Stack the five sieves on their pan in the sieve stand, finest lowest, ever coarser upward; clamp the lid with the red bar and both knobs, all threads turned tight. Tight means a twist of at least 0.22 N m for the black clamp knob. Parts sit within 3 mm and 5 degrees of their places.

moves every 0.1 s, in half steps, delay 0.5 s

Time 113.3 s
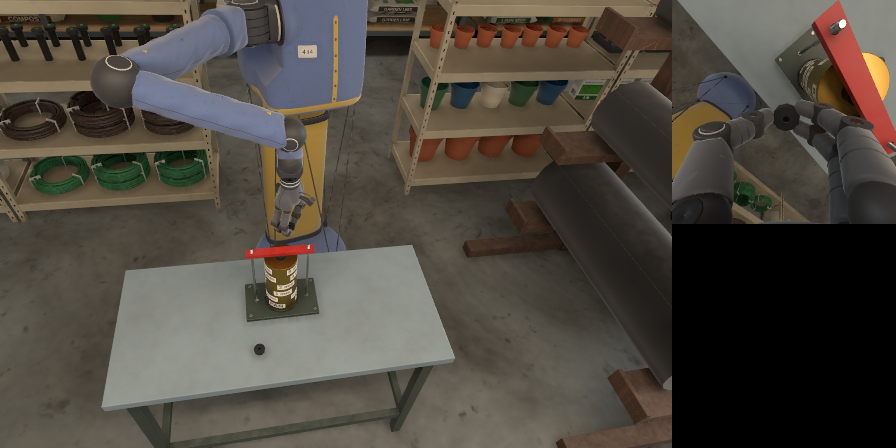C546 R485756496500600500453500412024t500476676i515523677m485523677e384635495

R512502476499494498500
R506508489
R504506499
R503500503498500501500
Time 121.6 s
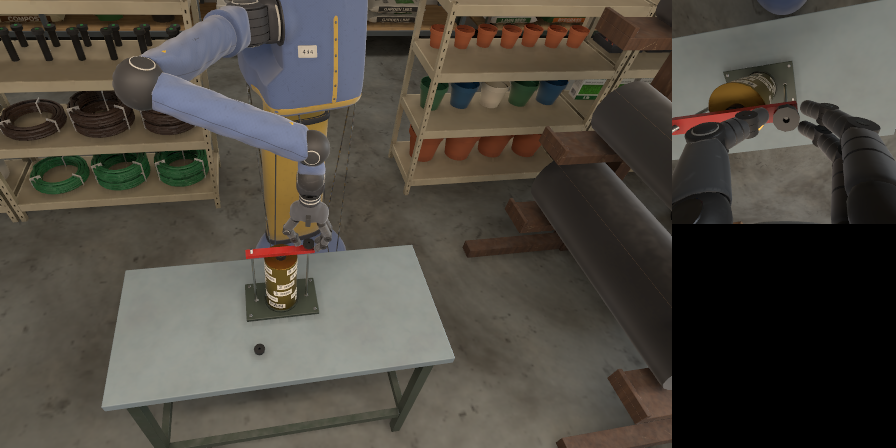C546 R498756477500600500599500516040t500468676i515530678m485531678e397634491

R504494500500406500500e503484501
R503496503500408500500
R503498503500412500500
R503498503500412500500
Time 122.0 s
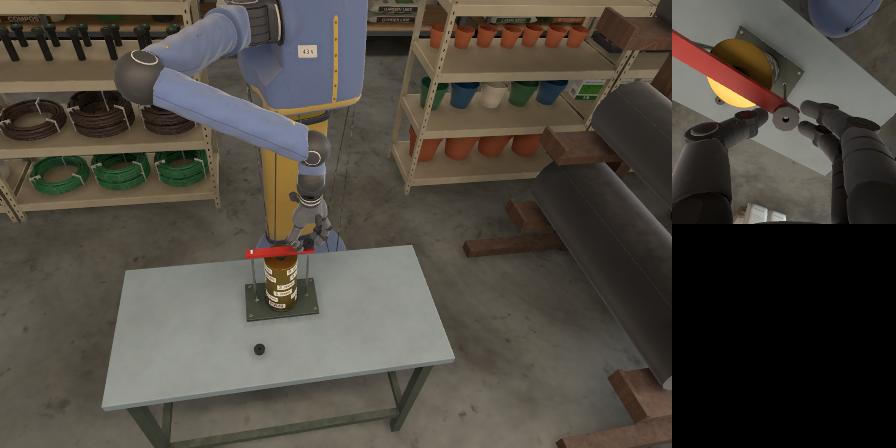C546 R498756477500600500564500577041t500468676i515531678m485531678e399630491

R503496503500410500500
R503496503499408498500
R504498505499406498500
R502498506500406500500e509486501
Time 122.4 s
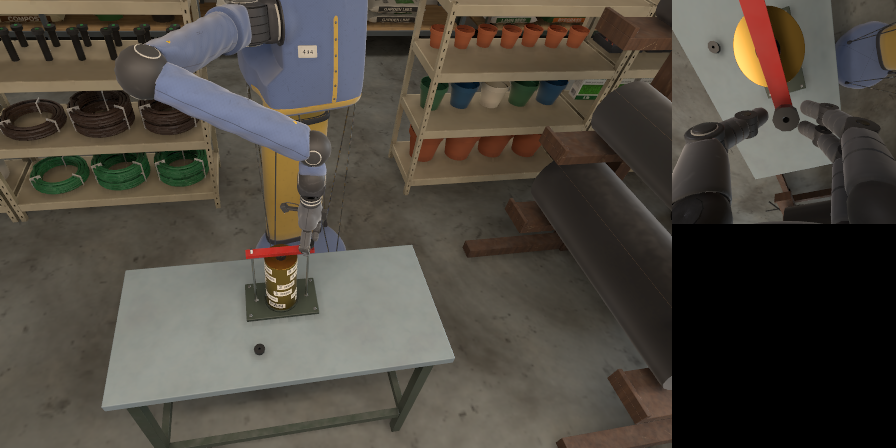C546 R498756476500600500499500600041t500467676i515531678m485531678e400627491

R504496505500406500500
R506496504500406500500e507482501
R502498506500406500500
R502496506500406500500e510482503
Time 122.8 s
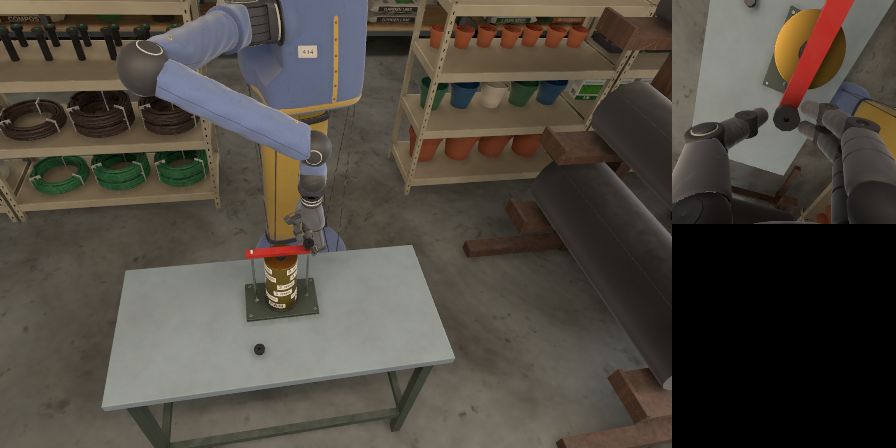C546 R499756476500600500434500575041t500467676i515531678m485531678e401625491

R500496506500406500500
R500496506500408500500e510480503
R500498506500406500500
R502496506500406500500
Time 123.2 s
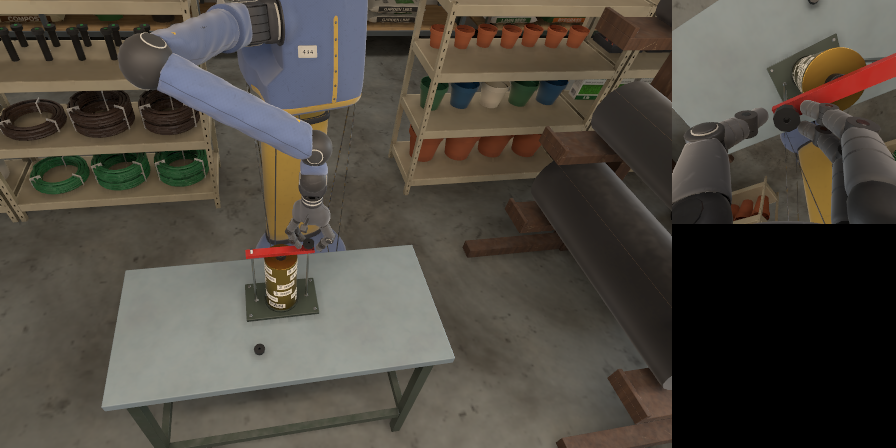C546 R499756477500600500401500513041t500467676i515531678m485531678e404620491

R500498506502406499500e508482503
R500496504502406499500
R499496503500432500500
R499498503500470500500
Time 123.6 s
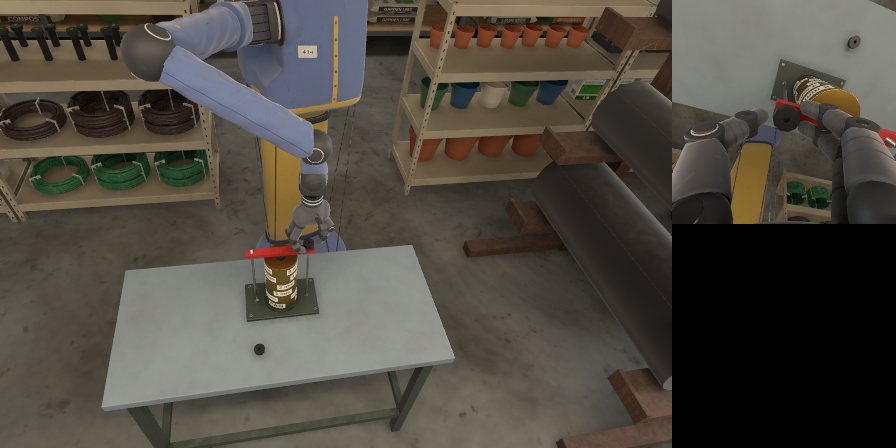C546 R499756477500600500417500444041t500467676i515531678m485531678e407615492

R501498504
hold
hold
Rt500508500i500491500m500491500
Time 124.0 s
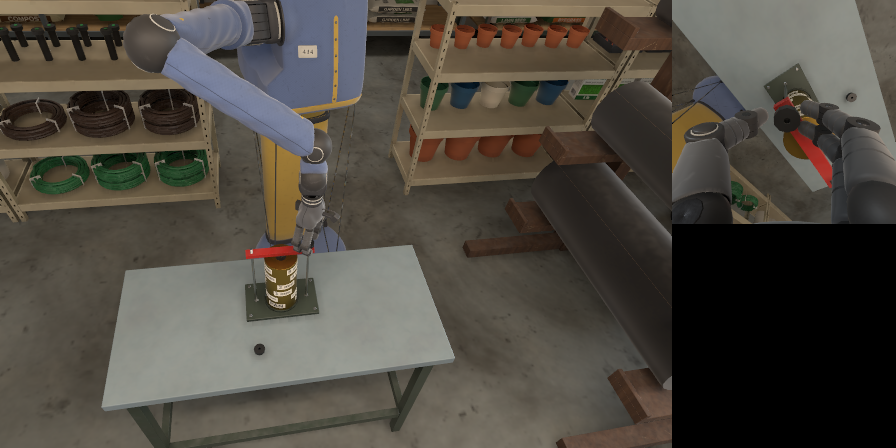C546 R499756478500600500468500405041t500467676i515531678m485531678e409611493

R503496503498504501500t500511500i500489500m500488500e492516497
R501496504498508501500t500511500i500488500m500488500e485526495
R500498504500512500500t500501500i500500499m500499499e485528495
R501498504500536500500t500507497i500494497m500493497
R501500504500570500500t500516493i500487495m500485494
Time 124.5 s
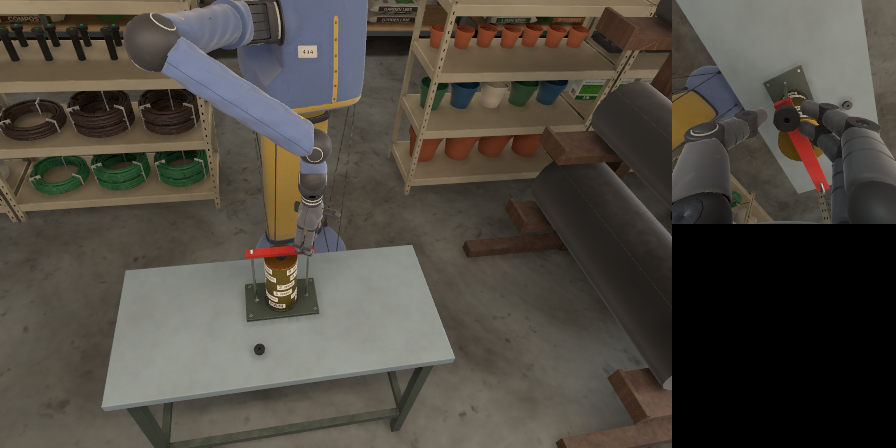C546 R499756478500600501470501405038t500469676i515529678m485529678e409611493

R503498501500590500500t500522490i500482494m500481493
R501496502500598500500i500483494m500481493
R501496502500598500500t500522491i500482494m500480493
R501496502500598500500e490524497
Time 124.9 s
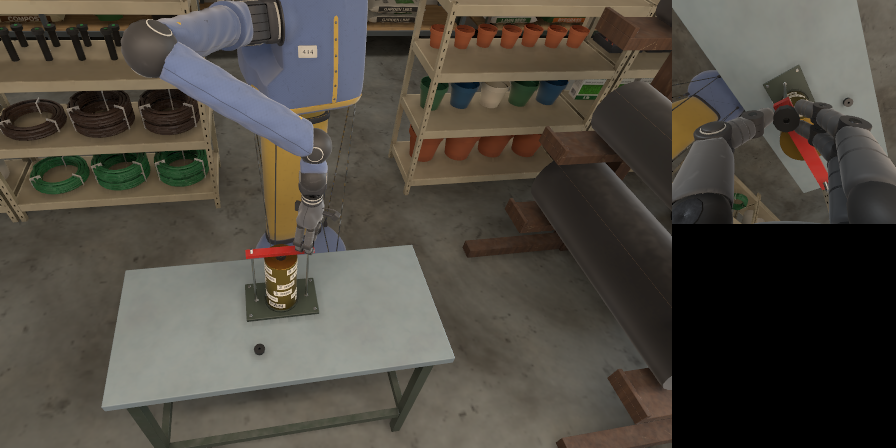C546 R499756477500600500456500410027t500475676i515524678m485525678e406615492

R501496504500598500500
R501496504500596500500
R501496504501594502500e492522497
R501496504501594502500
